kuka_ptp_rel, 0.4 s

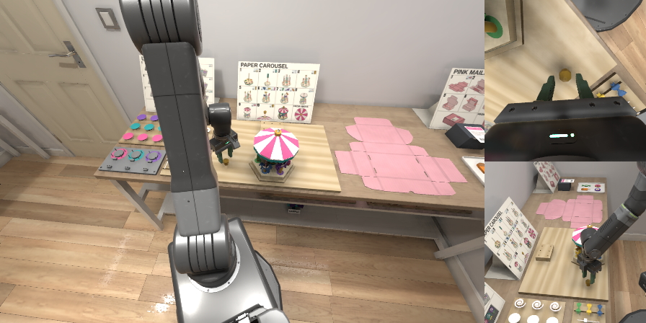R joints 15 37 105 0 38 -34, 428 -168 66, 0 0 -100, -32 95 0, 42. Torso joints 428. Camera -98 -30 685, 59 -24 -77, -38 -92 0

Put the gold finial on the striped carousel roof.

PTP_REL {A1 -0.02, A2 2.62, A3 0.72, A4 -0.09, A5 -3.67, A6 0.10}
GRIP(22.6)
